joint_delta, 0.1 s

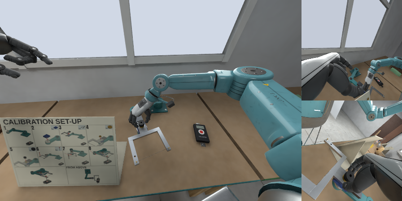R joints 99 41 -98 101 113 -52 -42, 463 -93 146, 0 -1 -100, -4 100 -1, 36, tips 15 21 125, 23 72 126, 6 72 125. L joints 81 36 -20 83 104 -95 37, 499 171 452, -41 -71 -58, -87 50 0, 43, tips 15 -7 124, 15 -87 126, 6 -43 74. Torso joints 285. Base. Head -20 40. Camera 156 -29 550, 72 -26 -64, -34 -94 0

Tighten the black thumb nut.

R460418560361594304195499t500500500i500500500m500500500 L499500500500500500500499t500500500i500500500m500500499
